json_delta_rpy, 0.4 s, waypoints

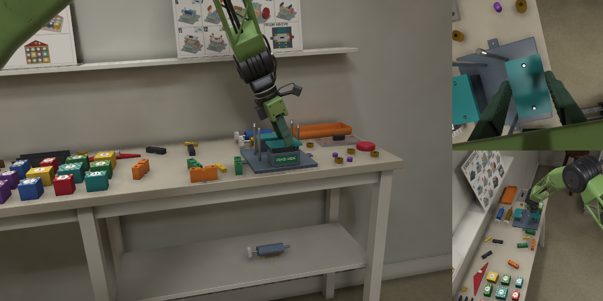R 1002 -159 80, 20 -31 -93, -84 -54 0, 55. Base. Camera 50 -381 382, 87 38 -32, 38 -92 -5

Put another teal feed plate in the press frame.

{"arm": {"position": {"x": -0.1, "y": 0.0, "z": -9.4}, "rotation": {"roll": -0.1, "pitch": -0.4, "yaw": 0.0}, "grip": 0.43}}
